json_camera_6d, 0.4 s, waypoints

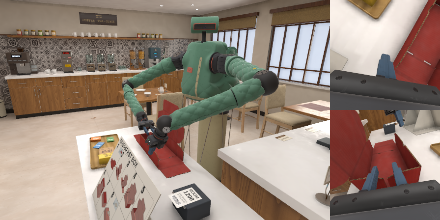R -98 157 1410, 40 50 -77, -91 11 -40, 35. L -77 225 1096, -38 76 53, 73 -11 68, 0. Base. Camera 1499, 0 -96 -29
{"right": {"position": [-0.098, 0.157, 1.410], "rotation": [0.115, -0.861, -0.495, -0.908, 0.112, -0.404], "gripper": 0.035}, "left": {"position": [-0.077, 0.225, 1.096], "rotation": [-0.575, -0.642, 0.507, 0.725, -0.114, 0.679], "gripper": 0.000}, "base": [0.000, 0.000, 0.000]}

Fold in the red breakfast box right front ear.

{"right": {"position": [-0.094, 0.170, 1.414], "rotation": [0.107, -0.849, -0.517, -0.906, 0.130, -0.402], "gripper": 0.037}, "left": {"position": [-0.081, 0.264, 1.117], "rotation": [-0.577, -0.642, 0.505, 0.724, -0.115, 0.680], "gripper": 0.000}, "base": [0.000, 0.000, 0.001]}
